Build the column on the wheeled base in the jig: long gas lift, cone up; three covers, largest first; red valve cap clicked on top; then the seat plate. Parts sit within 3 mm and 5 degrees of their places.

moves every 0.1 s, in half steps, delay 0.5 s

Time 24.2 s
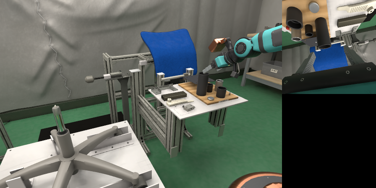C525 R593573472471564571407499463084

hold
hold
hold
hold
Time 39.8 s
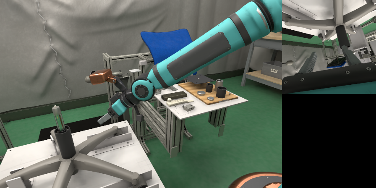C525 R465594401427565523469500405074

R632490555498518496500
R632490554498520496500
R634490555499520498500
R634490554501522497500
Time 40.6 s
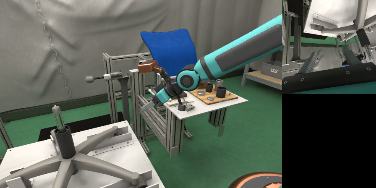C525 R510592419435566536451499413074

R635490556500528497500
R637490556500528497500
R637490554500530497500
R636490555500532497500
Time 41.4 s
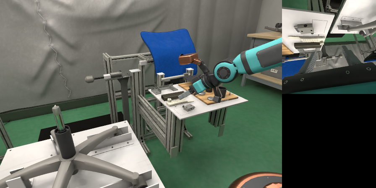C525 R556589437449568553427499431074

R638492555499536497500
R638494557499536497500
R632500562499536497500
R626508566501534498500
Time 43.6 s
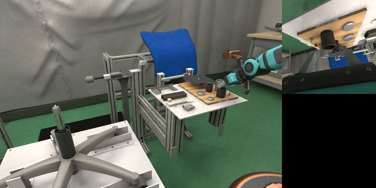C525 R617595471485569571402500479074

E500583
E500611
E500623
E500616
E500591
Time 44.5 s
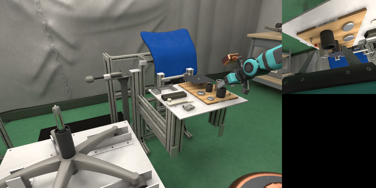C525 R617595471485569571402500479074

hold
hold
hold
R499508506
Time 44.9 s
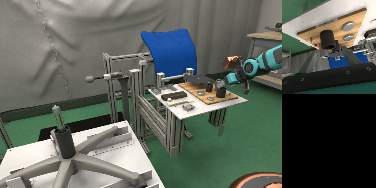C525 R617595471485569571402500479074

R499518514
R497528522
R497528524
R495528525
R495526525
R495524525
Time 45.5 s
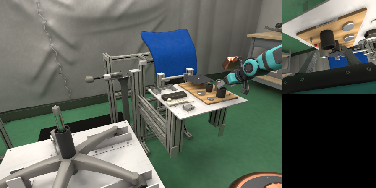C525 R617597472485569571402500479074

R495520522
R497512514
hold
hold
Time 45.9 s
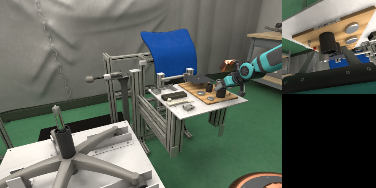C525 R616602477485569571402500479074

hold
R500498498500500500460
R500498500500500500460
R500498500500500500460
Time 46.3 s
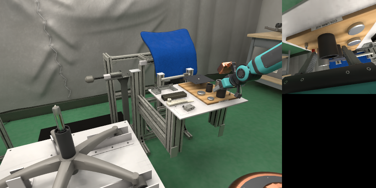C525 R615605480485569571402500479074

R500498498500500500460
R500498498500500500490
R500498498500500500490
R500498498500500500490
hold
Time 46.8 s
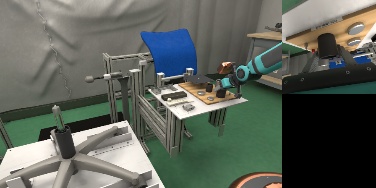C525 R615605480485569571402500479050

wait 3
R500478498
R498458498
R489432494500498500500
R476420489500494500500
R453420480500490500500
R431430470500484500500
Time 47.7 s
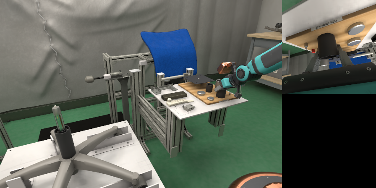C525 R615605480485569571402500479049

R405442459500478500500
R387454452500474500500
R376462446499472502500
R371470445499470502500
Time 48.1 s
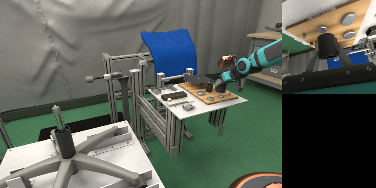C525 R611592478483569570403500477049

R370474443501470503500
R368476442499470502500
R370474443499470502500
R369474443499470502500
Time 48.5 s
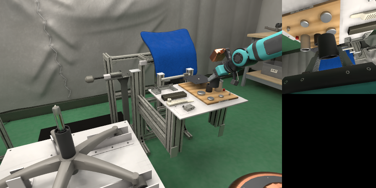C525 R594584471475570567407501464049

R370476441499470502500
R369476440501470503500
R370476441499472502500
R371476441499472502500
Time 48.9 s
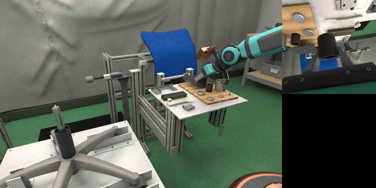C525 R572580462463570562414501449049

R371474442499474502500
R372474441500474503500
R371476442500474503500
R373476443500474500500
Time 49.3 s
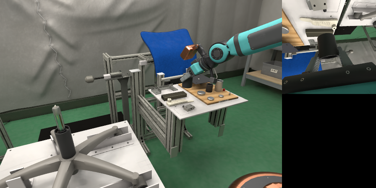C525 R549576452453569555424501435049

R374476442500476500500
R374474442498478501500
R373474442500478503500
R374476441499480503500
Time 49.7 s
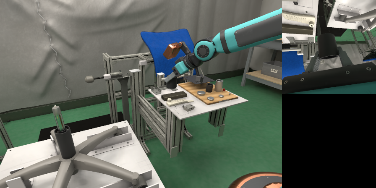C525 R527571442446569547435500424049

R375476443499480503500
R376476442498482501500
R376474444500482500500
R374474443500482500500
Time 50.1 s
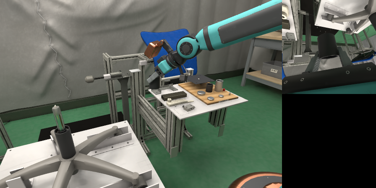C525 R505567433440570540445501416049

R375474442501482502500
R376474444499484503500
R377476445499484503500
R378476445499486503500
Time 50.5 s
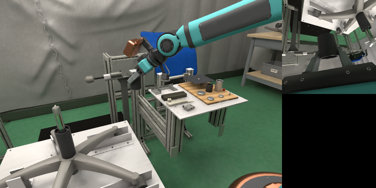C525 R483564423436570533455501411049

R377476443499486503500
R375474443501486502500
R377474445501486502500
R377478445501488502500
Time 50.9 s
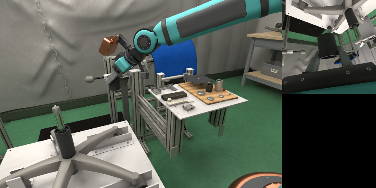C525 R462559414433570526464501407049

R380484446499488502500
R381494446498490501500
R395514453500490500500
R414534461500492502500
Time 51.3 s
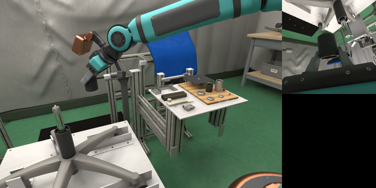C525 R440556404431570521472501404049

R447544475
R477540487
R497524495
hold
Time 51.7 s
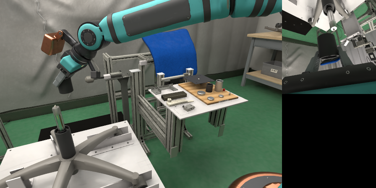C525 R419555395431570516477500403049

hold
hold
R502498500
hold
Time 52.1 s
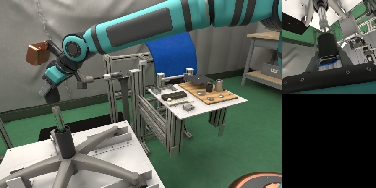C525 R412562392429569515480500402049

R504502499500500502500
R504504499501500504500
R506508499501500506500
R506508499501500506500
R504512499
R504518497
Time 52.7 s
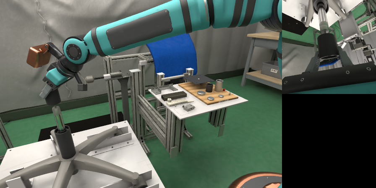C525 R412563392429569515480500402049

R502530498
R502540498
R502558500
R502572500
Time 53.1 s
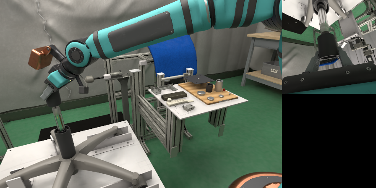C525 R412565392427567515480500402049

R502582500
R502582500
R504578499
R504574499
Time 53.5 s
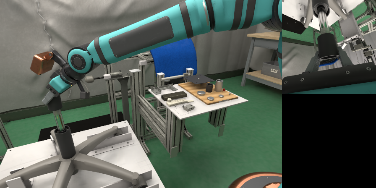C525 R412571392427567515480500402049

R504560499
R502542500
R502526500
R502518498
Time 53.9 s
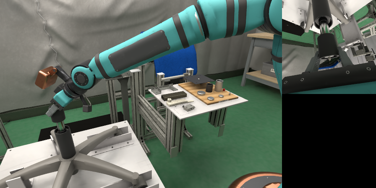C525 R412585392427567515480500402049

hold
hold
hold
R502496500
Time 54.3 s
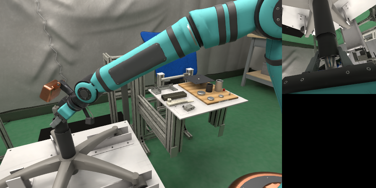C525 R412596392427567515480500402049

hold
hold
hold
R502496500500500500515
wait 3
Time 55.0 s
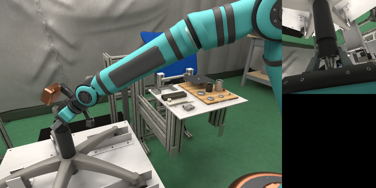C525 R412598392427567515480500402049

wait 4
R504496497
hold
hold
hold
R518486496
R533472493
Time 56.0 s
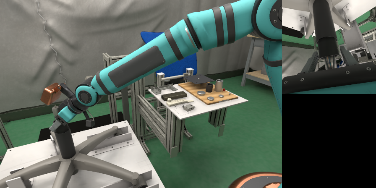C525 R412598392427567515480500402064

R557450488
R573436487
R586434492500502500500
R597442504500506500500
R607458524500510500500
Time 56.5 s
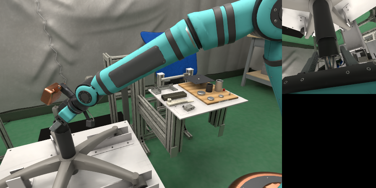C525 R414597392427567515480500402064

R618474542500516500500
R624486555500520500500
R626494562500522500500
R626498565500522500500
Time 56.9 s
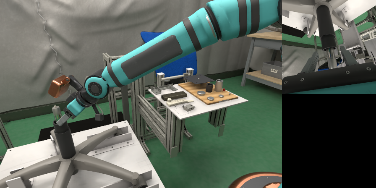C525 R426587390427567516479500402064

R628502567502524499500
R629502568502524499500
R630502570502526499500
R628502570500526500500
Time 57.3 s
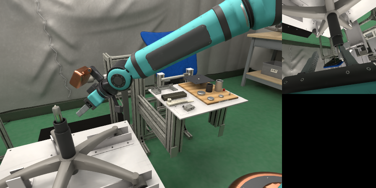C525 R446583397429566522470500405064

R628502570500528500500
R629502569500530500500
R630500569502530499500
R632502569502530499500
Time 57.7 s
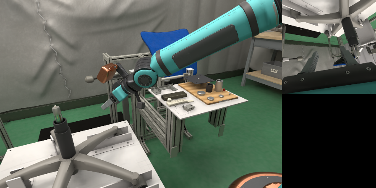C525 R468584409432566532457500410064

R632502570502530499500
R631500570503532500500
R631500569503534500500
R631500569501534499500
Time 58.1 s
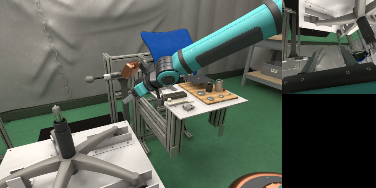C525 R490585421438566542443499418064

R632500568501536499500
R631502569500536500500
R632502568503536500500
R633502568503538500500
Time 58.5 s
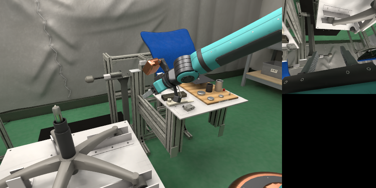C525 R513585433446565553430500429064

R635500568501538498500
R634500567501540498500
R633500569501540498500
R635500567503540499500
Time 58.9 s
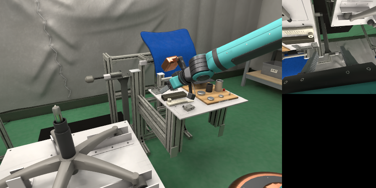C525 R535586445458565563417499445064

R633502567503540499500
R633504567502540499500
R630506570500540498500
R626512573500538500500
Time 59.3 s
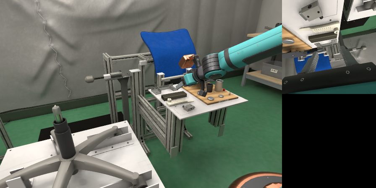C525 R558587457473565571407500464064

R617516577500534500500
R598526579502528498500
R578534576502522498500
R549536564502514498500
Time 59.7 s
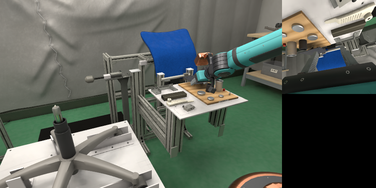C525 R581588468489564576401500487064

R525532548
R509518529
hold
hold
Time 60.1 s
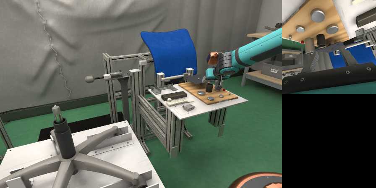C525 R600591481504565576400499505064

hold
hold
hold
hold
